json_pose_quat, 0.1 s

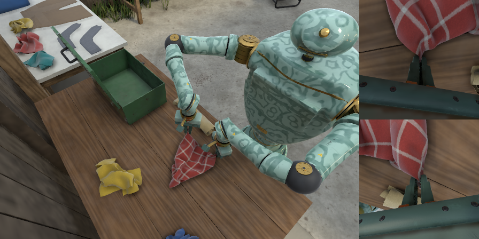R 445 -212 65, 0 1 -100, 64 -77 0, 9. L 397 -50 12, 0 0 -100, -41 -91 0, 2. Base. Camera 789 175 863, -36 -47 -81, -78 63 -2
{"right": {"position": [0.445, -0.212, 0.065], "rotation": [0.003, -0.940, -0.340, -0.002], "gripper": 0.009}, "left": {"position": [0.397, -0.050, 0.012], "rotation": [0.001, -0.978, 0.208, 0.000], "gripper": 0.002}, "base": [0.000, 0.000, 0.000]}

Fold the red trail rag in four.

{"right": {"gripper": 0.004}, "left": {"position": [0.398, -0.049, 0.010], "rotation": [0.003, -0.978, 0.208, 0.001], "gripper": 0.001}}
